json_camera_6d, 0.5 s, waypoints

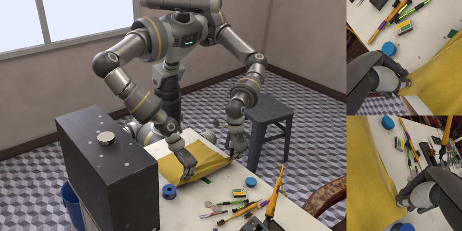R 51 223 1191, -11 88 46, 85 33 -41, 0, tips 12 36 105, 17 42 105, 2 43 107, -11 39 102, -24 40 91. L 238 163 1289, -16 63 76, -42 -74 53, 0, tips 14 -43 103, 19 -55 108, 3 -45 107, -11 -38 102, -23 -39 92. Camera 889, 0 -84 -54
{"right": {"position": [0.051, 0.223, 1.191], "rotation": [0.512, -0.343, 0.787, 0.851, 0.325, -0.412], "gripper": 0.000, "thumb": [0.012, 0.036, 0.105], "index": [0.017, 0.042, 0.105], "middle": [0.002, 0.043, 0.107], "ring": [-0.011, 0.039, 0.102], "little": [-0.024, 0.040, 0.091]}, "left": {"position": [0.238, 0.163, 1.289], "rotation": [-0.895, 0.236, -0.379, -0.418, -0.741, 0.526], "gripper": 0.000, "thumb": [0.014, -0.043, 0.103], "index": [0.019, -0.055, 0.108], "middle": [0.003, -0.045, 0.107], "ring": [-0.011, -0.038, 0.102], "little": [-0.023, -0.039, 0.092]}}

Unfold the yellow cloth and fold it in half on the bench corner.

{"right": {"position": [0.042, 0.206, 1.193], "rotation": [0.470, -0.359, 0.806, 0.871, 0.336, -0.358], "gripper": 0.000, "thumb": [0.013, 0.048, 0.102], "index": [0.017, 0.036, 0.104], "middle": [0.003, 0.038, 0.105], "ring": [-0.011, 0.039, 0.102], "little": [-0.023, 0.040, 0.092]}, "left": {"position": [0.227, 0.138, 1.292], "rotation": [-0.895, 0.236, -0.378, -0.429, -0.686, 0.587], "gripper": 0.000, "thumb": [0.013, -0.046, 0.102], "index": [0.019, -0.053, 0.108], "middle": [0.004, -0.043, 0.106], "ring": [-0.011, -0.038, 0.102], "little": [-0.023, -0.039, 0.092]}}
